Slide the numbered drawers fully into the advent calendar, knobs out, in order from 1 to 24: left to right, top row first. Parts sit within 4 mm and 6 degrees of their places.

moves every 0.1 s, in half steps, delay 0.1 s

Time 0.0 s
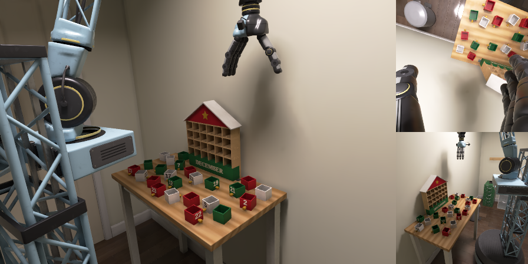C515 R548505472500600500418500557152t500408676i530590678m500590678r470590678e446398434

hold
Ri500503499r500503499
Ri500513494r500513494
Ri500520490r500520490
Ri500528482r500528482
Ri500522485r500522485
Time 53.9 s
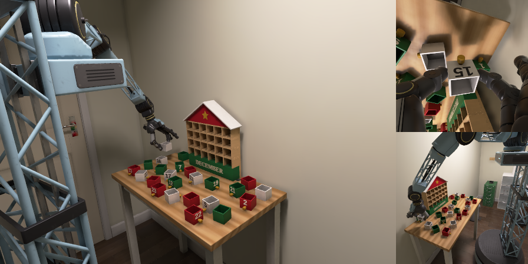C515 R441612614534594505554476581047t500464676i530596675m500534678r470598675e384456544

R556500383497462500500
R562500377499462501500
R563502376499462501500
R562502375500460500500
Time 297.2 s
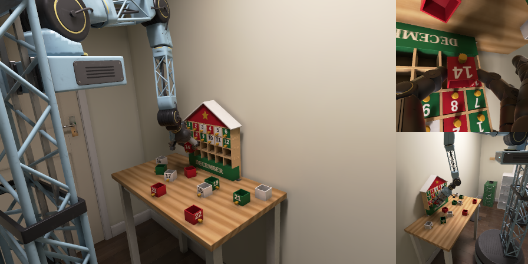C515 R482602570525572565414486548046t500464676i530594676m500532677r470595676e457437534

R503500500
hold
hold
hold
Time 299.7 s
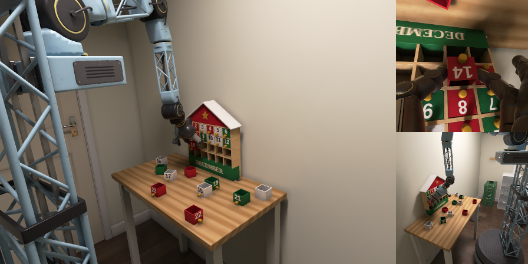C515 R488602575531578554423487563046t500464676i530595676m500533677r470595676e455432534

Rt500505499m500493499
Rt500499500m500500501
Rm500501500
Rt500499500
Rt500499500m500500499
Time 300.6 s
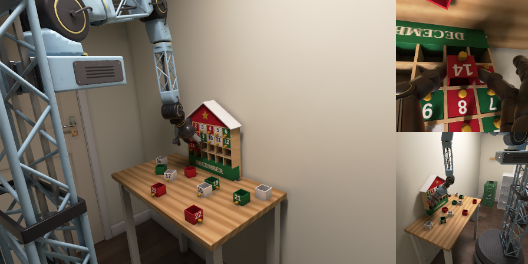C515 R488602575531578554423487563057t500458676i530601674m500538678r470600674e455432534

Ri500520486r500518488
R488498489507502501500i500514489r500513491
R474494476516504504500i500509492r500511491
R461492472520504505500i500506495
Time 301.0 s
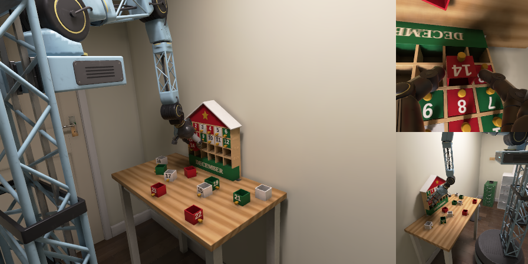C515 R485601573531576557424483563060t500457676i530621660m500541678r470620661e456433534

R455490483520504505500
R454492506514504505500r500502498e500510503
R459496530e485504508
R476496541503500500500
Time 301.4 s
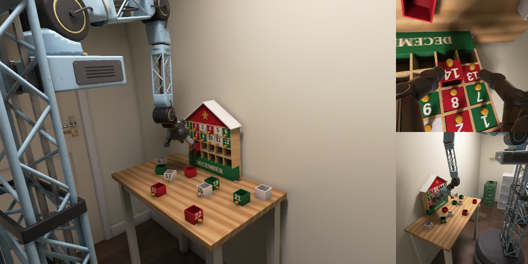C515 R476599574530571563427475563060t500457676i530624657m500541678r470624657e456434534

R500496538
R518496530
R526496524
R526496522
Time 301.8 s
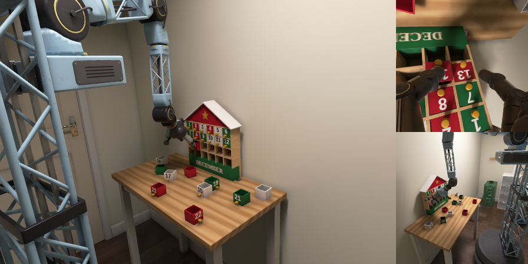C515 R479599581530571564426475563061t500457676i530624657m500541678r470624657e455434534

R526496522
R519498518
hold
hold
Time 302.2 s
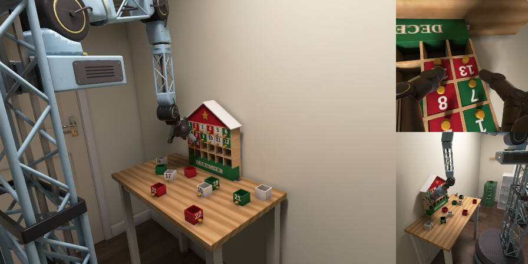C515 R482599583530571563427475563060t500458675i530624657m500541678r470624657e456434534

R481498485
R462500462
R460508428e501506501
R478514406499500499500e517516497
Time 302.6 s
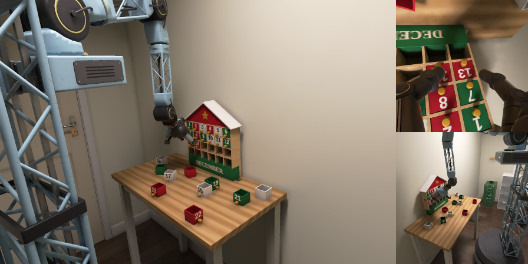C515 R476599576530571564426475563060t500457676i530624657m500541678r470624657e455434534

R506522388
R522526379497500500500
R529528374496500499500
R531528373496502499500
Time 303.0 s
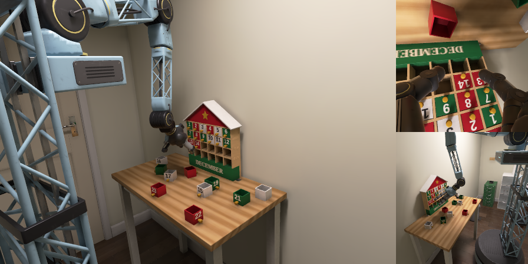C515 R479603552531572562427477564060t500457676i530624657m500541678r470624657e463440532

R532530371
R533530373497502500500e563556474
R533530373496502499500e565560468
R533528373496502499500e561562467
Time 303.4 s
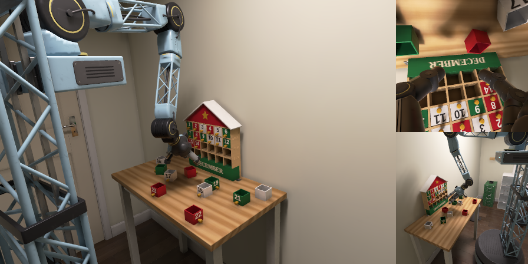C515 R485609526532574560427479565060t500457676i530624657m500541678r470624657e475451527

R532528374
R532526380497502500500
R527522400496502499500
R518516427
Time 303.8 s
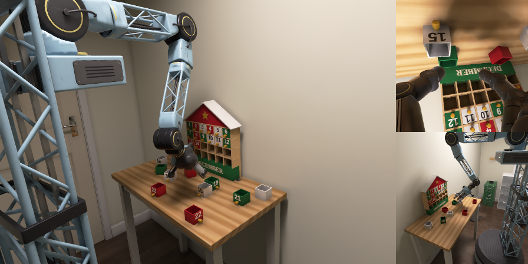C515 R492614502533575558428480566061t500457676i530624657m500541678r470624657e486464520

R508510461
hold
hold
hold
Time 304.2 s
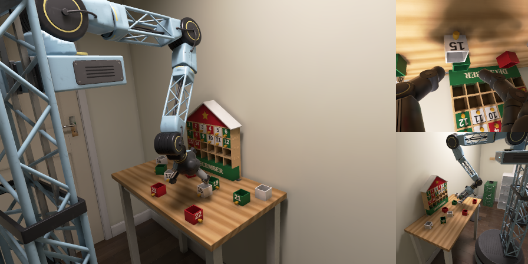C515 R493615497533575557428481567061t500457676i530624657m500541678r470624657e488467518

R509522508
R516544515
R515556514
R506554505
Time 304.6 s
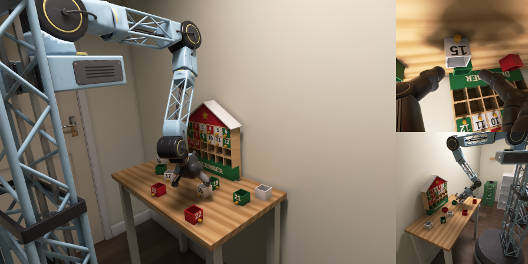C515 R495623499533575557428481567061t500457676i530624657m500541678r470624657e488472518

R500550500
R500546500
R501528501
hold
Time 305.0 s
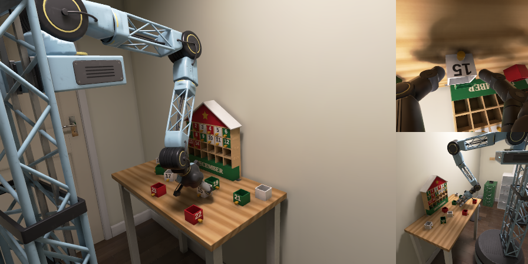C515 R495632499533575557428481567061t500457676i530624657m500541678r470624657e487481517

hold
R499500499
Rt500502500m500499500
Rt500505500m500495500
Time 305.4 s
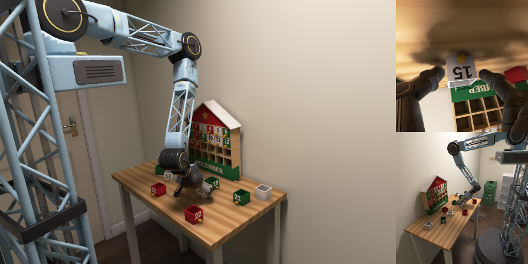C515 R495632499533575557428481567060t500457676i530624657m500541678r470624657e487481517

hold
Rt500505500m500495500
Rt500505500m500495500
Rt500505500m500495500
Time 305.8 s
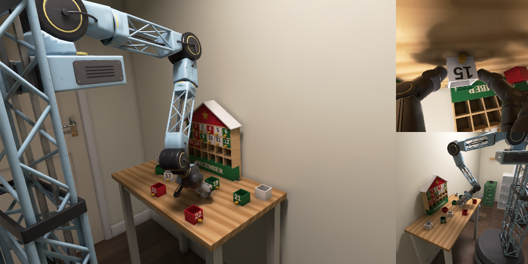C515 R495632499533575557428481567049t500463676i530624657m500535678r470624657e487481517

Rt500501500i500499501m500497500r500499501
Rt500502499i500495504m500496499r500496504
Rt500503499i500494505m500494499r500495505
Ri500493505r500493506
Ri500494505m500495499r500494505
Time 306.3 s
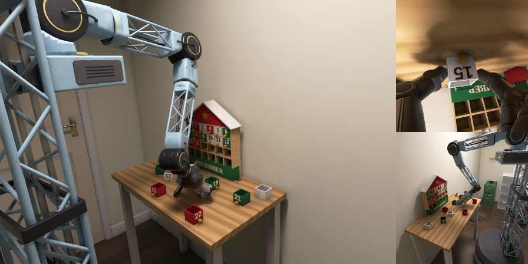C515 R495632499533575557428481567048t500463676i530619661m500534678r470620661e487481517

hold
Ri500496503r500497502
R500494500t500505499i500496503m500494499
R500470500t500509498i500495504m500488497r500497502e504472501
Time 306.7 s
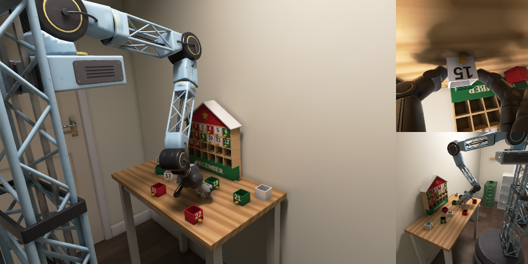C515 R495632499533575557428481567048t500463676i530614666m500534678r470615665e487480517

R500442500t500513497i500493505m500481495r500493504e507442504
R500422503t500514497i500492505m500480495r500492505
R499416510i500492505r500492505
R493424543503496497500i500493504r500492505
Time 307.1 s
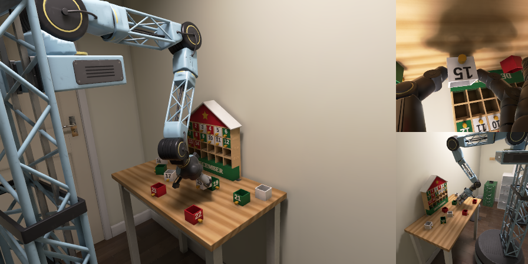C515 R495617500533575557428481567046t500464676i530605671m500533678r470607670e488466518

R484440576504492496500i500493504r500492505
R478458603504490493500r500492504
R476472614505488491500
R474478623508488491500i500497501r500496502
